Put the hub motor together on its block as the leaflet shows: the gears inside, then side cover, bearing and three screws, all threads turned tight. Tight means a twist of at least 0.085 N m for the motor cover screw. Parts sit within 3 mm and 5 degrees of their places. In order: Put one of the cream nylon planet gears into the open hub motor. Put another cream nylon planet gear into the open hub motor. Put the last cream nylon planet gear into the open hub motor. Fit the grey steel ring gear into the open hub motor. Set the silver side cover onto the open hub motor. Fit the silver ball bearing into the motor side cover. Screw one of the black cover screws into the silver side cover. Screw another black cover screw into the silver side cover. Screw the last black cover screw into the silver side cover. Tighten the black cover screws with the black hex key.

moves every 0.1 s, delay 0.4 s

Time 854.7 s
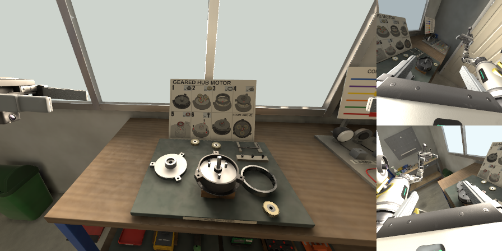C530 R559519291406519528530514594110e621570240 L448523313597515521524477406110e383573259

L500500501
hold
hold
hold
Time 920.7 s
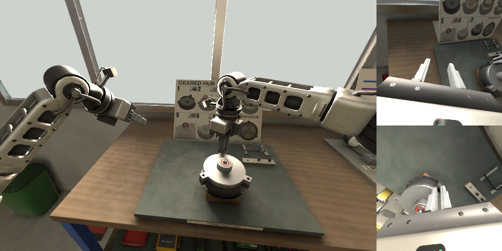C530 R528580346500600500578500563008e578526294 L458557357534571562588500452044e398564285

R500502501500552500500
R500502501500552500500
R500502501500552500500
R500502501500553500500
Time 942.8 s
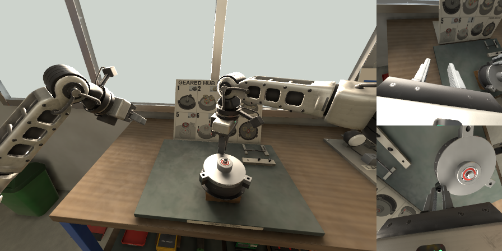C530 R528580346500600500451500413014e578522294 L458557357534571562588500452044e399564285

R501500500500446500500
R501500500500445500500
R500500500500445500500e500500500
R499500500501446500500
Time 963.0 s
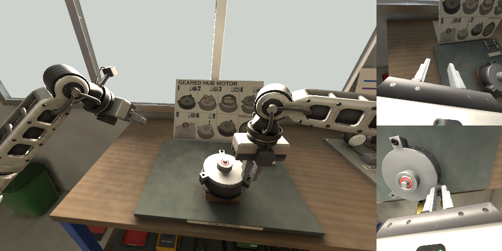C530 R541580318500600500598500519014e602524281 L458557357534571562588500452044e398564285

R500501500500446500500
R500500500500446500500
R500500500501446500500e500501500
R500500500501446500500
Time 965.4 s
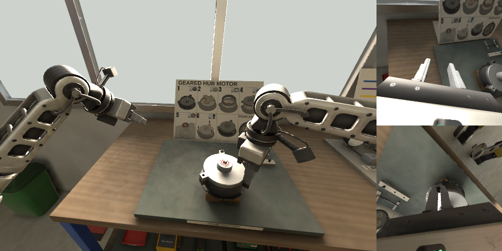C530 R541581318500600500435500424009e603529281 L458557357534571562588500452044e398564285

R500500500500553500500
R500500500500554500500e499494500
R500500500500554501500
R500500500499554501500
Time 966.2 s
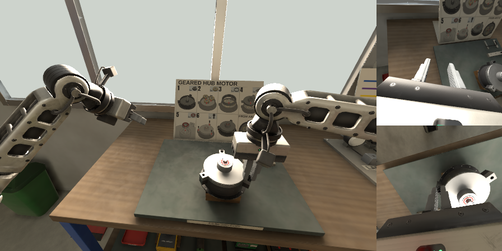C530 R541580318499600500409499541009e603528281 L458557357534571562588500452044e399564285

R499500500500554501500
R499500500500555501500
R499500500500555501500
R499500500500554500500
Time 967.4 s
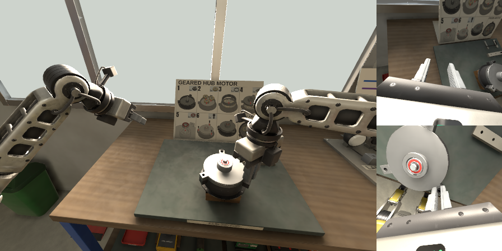C530 R541581318500600500595500532009e603524280 L458557357534571562588500452044e398564285

R500500501500554500500
R500500501500554500500
R500500501500554500500e500495499
R500500501500555500500
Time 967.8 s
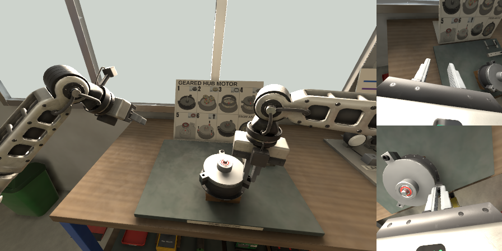C530 R541581318499600500582501442009e602523280 L458557357534571562588500452044e398564285

R500500501500555500500
R500499501500550501510
R500499500500531501505
R500500500500511500500
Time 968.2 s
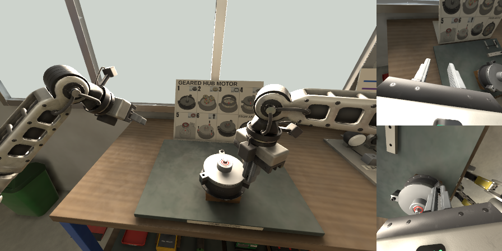C530 R541581318500600500522501402009e602521280 L458557357534571562588500452044e398564285

hold
R500500500
hold
hold
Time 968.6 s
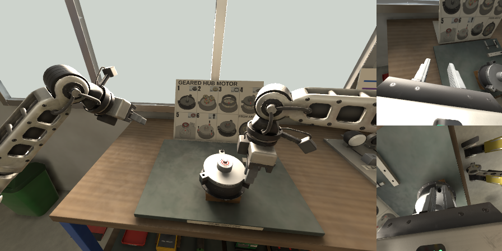C530 R541581318499600501473501404014e602521280 L458557357534571562588500452044e398564285

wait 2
R500500500500478500500e499497500
R500500500500457500500
R500500500500450500500
R501501500500450499500
R500500500501450499500
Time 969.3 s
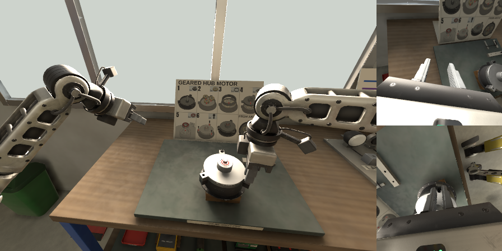C530 R541581318499600501478501402014e602520280 L458557357534571562588500452044e399564285

R500500500500449500500
R500500500500449500500
R500500500500450500500
R500500500500450500500e500501500
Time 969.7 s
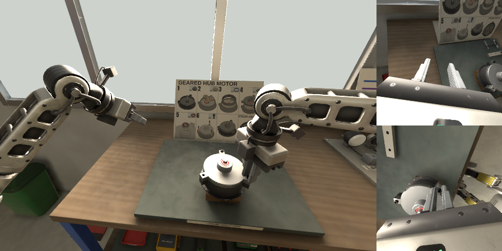C530 R541581318500600501551501414014e602522280 L458557357534571562588500452044e399564285

R500500500501449500500
R500500500501449500500
R500500500500450500500
R500500500500450499500
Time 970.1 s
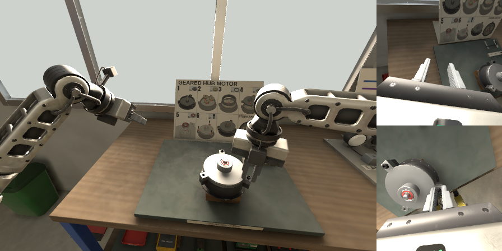C530 R541581318499600500597501475014e602524280 L458557357534571562588500452044e398564285

R500500500500449500500
R500500500500449500500e500500500
R500500500501450500500
R499500500501450500500
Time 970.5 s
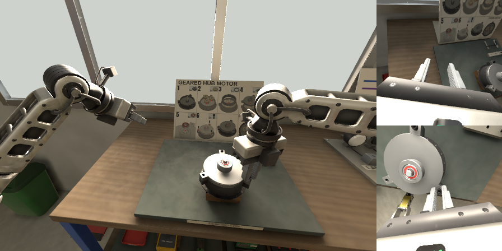C530 R541580318500600500581500558014e602525281 L458557357534571562588500452044e399564285

R500501500500449500500
R500500500500449499500
R500500500500450499500
R500500500500450500500e500500500
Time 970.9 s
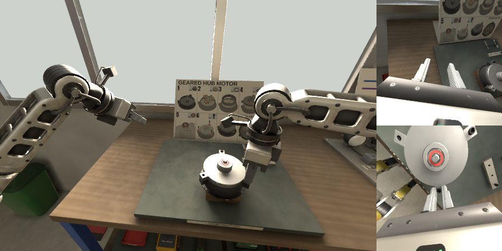C530 R540581318499600501527499596014e603526281 L458557357534571562588500452044e398564285

R500500500500449500500
R500500500500449500500
R500500500500450500500
R500500500500450500500
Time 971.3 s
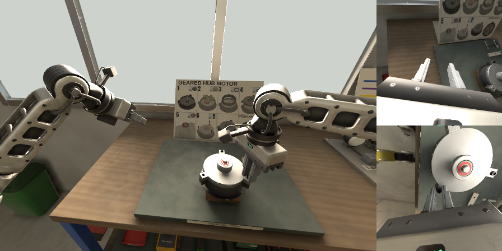C530 R540581318500600500451500587014e603527281 L458557357534571562588500452044e398564285

R500500499500449500500e500500500
R500500500501449500500
R500500500501453500500
R500500500500471499500
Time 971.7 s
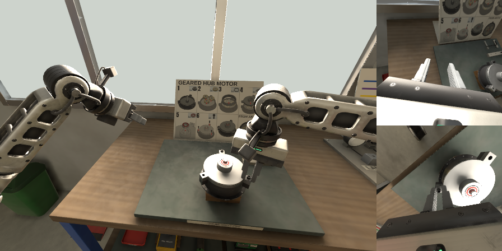C530 R541581318499600500402499519014e603529281 L458557357534571562588500452044e399564285

hold
R500500500500499500500
R500500500500500500486
hold
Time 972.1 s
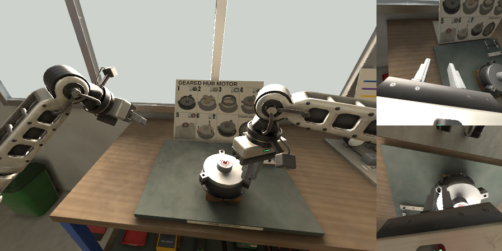C530 R541581318499600501409500459014e603529281 L458557357534571562588500452044e399564285

hold
hold
R500500500500504500500
R500500500500524500500
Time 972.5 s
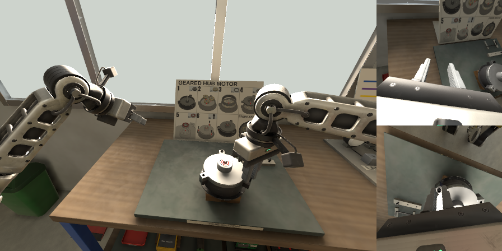C530 R541581318500600500411500455009e603529281 L458557357534571562588500452044e398564285

R500500500500544501500
R500500500500552501500e499496500
R500500500500554500500
R500500500500555500500
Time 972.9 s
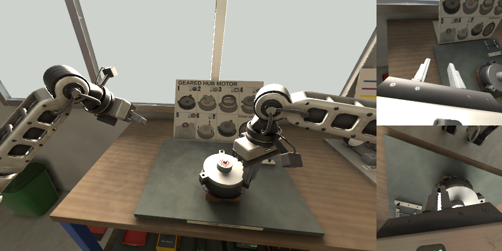C530 R541581318500600500405500470009e603529281 L458557357534571562588500452044e398564285

R500500500500554501500
R500500500500554501500
R500500500499555501500e499495500
R499500500499555500500
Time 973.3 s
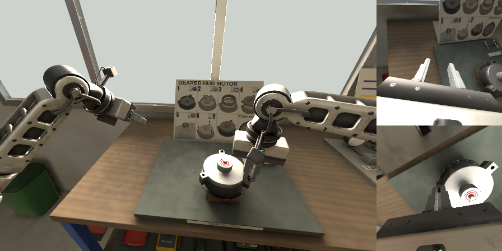C530 R541581318500600501419499558009e603528281 L458557357534571562588500452044e398564285

R499500500500554500500
R499500500500554500500
R500500500500554500500
R500500501500554501500e500495499
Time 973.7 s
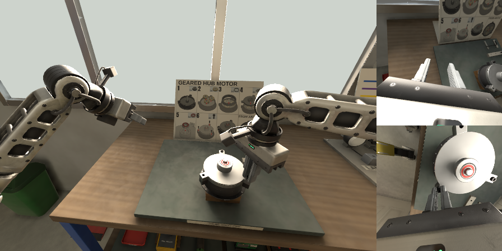C530 R541581318500600500479500598009e603527281 L458557357534571562588500452044e398564285

R499500501500555501500
R499500501500555500500
R500500501500554500500
R500500501500554500500
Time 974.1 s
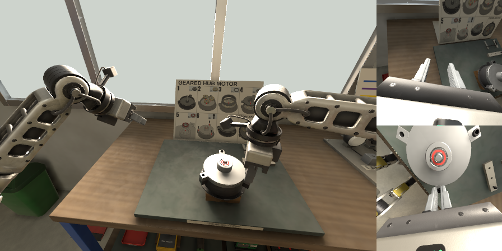C530 R541581318500600500557500582009e603525280 L458557357534571562588500452044e398564285

R500499501500555500500
R500499501500555501500e500495499
R500499501500554501500
R500499501500554500500
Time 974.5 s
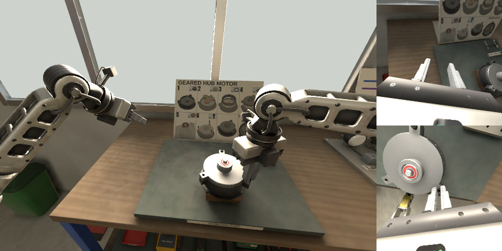C530 R541581318500600500599500512009e602524281 L458557357534571562588500452044e398564285

R500499501500554500500
R500499501500555500500e498493500
R500499501500555500500
R500499501500554500500
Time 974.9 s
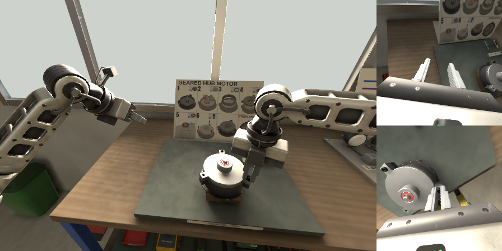C530 R541581318499600500568501427009e602523280 L458557357534571562588500452044e399564285

R500499501500550500510
R500499500500531500505
R500500500500511500500
hold
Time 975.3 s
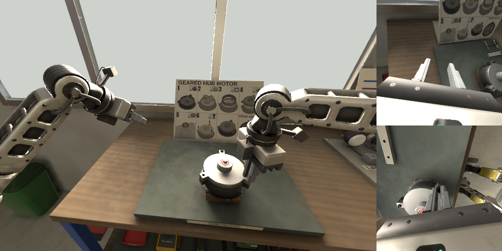C530 R541581318500600501502501400009e602521280 L458557357534571562588500452044e399564285

hold
hold
R500500500500478500500
R500500500500457500500
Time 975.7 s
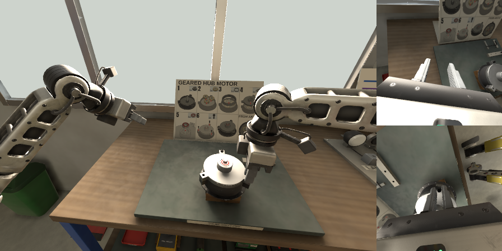C530 R541581318500600501474501403014e602520280 L458557357534571562588500452044e399564285

R500500500500450500500
R500500500500450500500e500501500
R500500500500449500500
R500500500500449500500
R500500500500450499500
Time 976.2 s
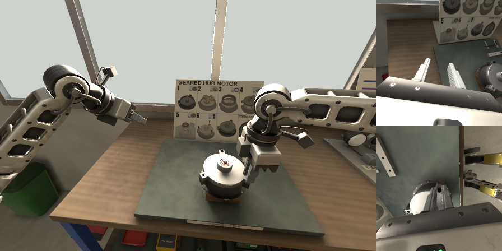C530 R541581318499600501516501401014e602522280 L458557357534571562588500452044e399564285

R500500500501450499500
R500500500501449500500
R500500500500449500500e502501499
R500500500500450500500
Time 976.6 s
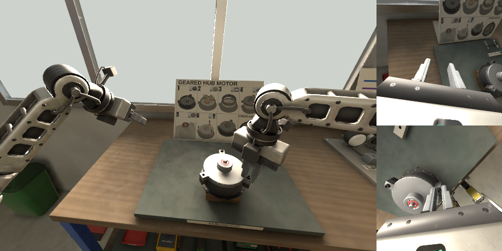C530 R541580318499600500580501441014e602523280 L458557357534571562588500452044e399564285

R500500500500450500500
R500500500500449500500
R500500500500449500500
R500500500501450500500
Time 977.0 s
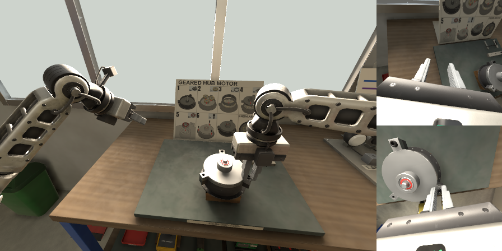C530 R540580318499600500597500523014e602524280 L458557357534571562588500452044e399564285

R500500500501450500500e500501500
R500500500500449500500
R500500500500449500500
R500500500500450499500
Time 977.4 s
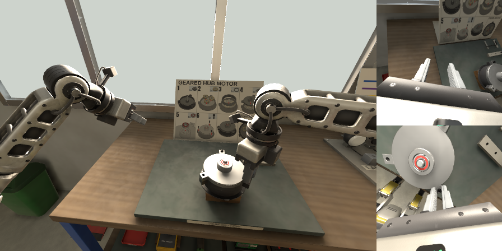C530 R541581318499600500561500580014e603526281 L458557357534571562588500452044e398564285

R500500500501450499500e500500500
R500500500500449500500
R500500500500449500500
R500500500500450500500
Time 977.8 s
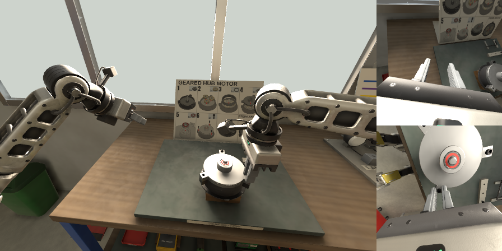C530 R541581318500600500478500598014e603527281 L458557357534571562588500452044e399564285

R500500500500450500500
R500500500500450500500e500500500
R500500500500449500500
R500500500501449500500
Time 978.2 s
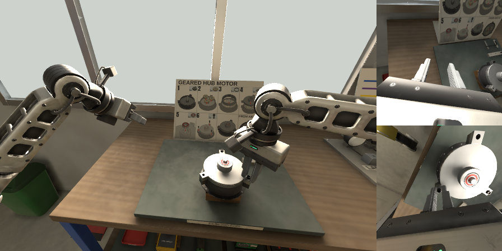C530 R541580318500600501422499562014e603528281 L458557357534571562588500452044e399564285

R500501500501453499500
R500500500500471499500
hold
R500500500500499500500
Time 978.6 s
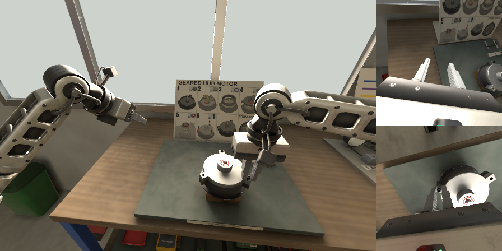C530 R541581318499600501402499480014e603529281 L458557357534571562588500452044e398564285

R500500500500500500486
hold
hold
hold
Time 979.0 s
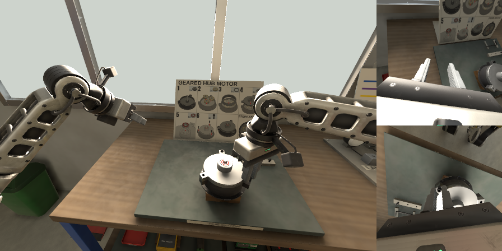C530 R541581318500600500411500455014e603529281 L458557357534571562588500452044e398564285

R500500500500504500500
R500500500500523500500
R500500500500544500500e501496499
R500500500500553501500
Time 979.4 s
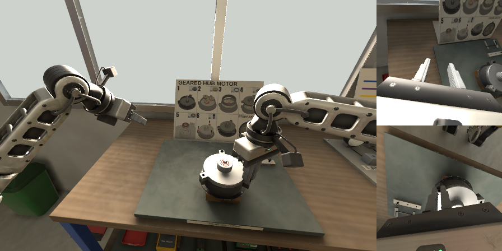C530 R541581318500600500411500455009e603529281 L458557357534571562588500452044e398564285

R500500500500554501500
R500500500500554500500
R500500500500554500500e499495500
R499500500500555501500
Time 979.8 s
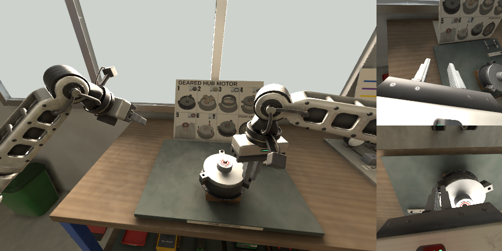C530 R541581318500600501402499520009e603528281 L458557357534571562588500452044e398564285

R499500500500555501500
R499500500500554501500
R499500500500554501500
R499500500500554501500e499495500
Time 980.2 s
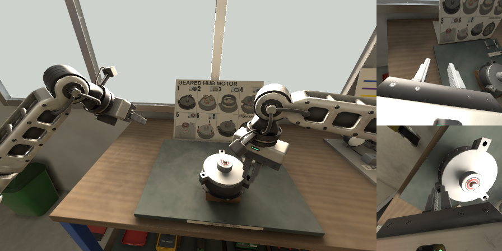C530 R541581318500600501440499580009e603527281 L458557357534571562588500452044e398564285

R499500500500554501500
R499500501500555501500
R499499501500555501500
R499499501500554500500
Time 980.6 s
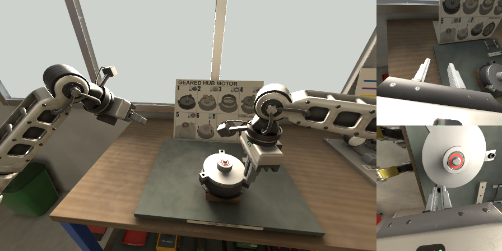C530 R541581318500600501519499598009e603526281 L458557357534571562588500452044e398564285

R499499501500554500500
R499499501500555501500e500494499
R499499501500555501500
R500499501500554501500
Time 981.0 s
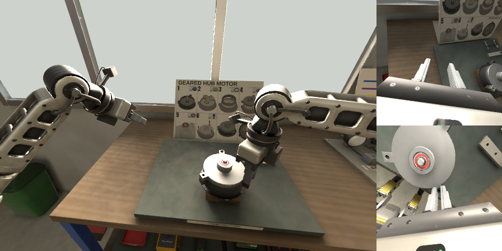C530 R541581318500600500591500542009e602525281 L458557357534571562588500452044e398564285

R500499501500554500500
R500499501500555500500
R500499501500555500500e500495499
R500499501500554500500
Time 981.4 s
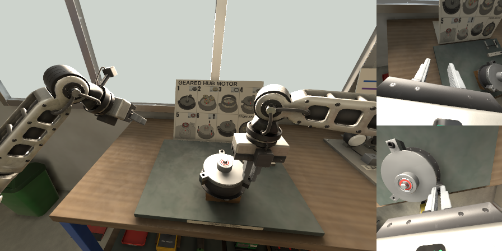C530 R541581318499600500596501471009e602524280 L458557357534571562588500452044e398564285

R500499501500554500500
R500499501500554500500
R500499501500551500510e501493498
R500499501500532500505
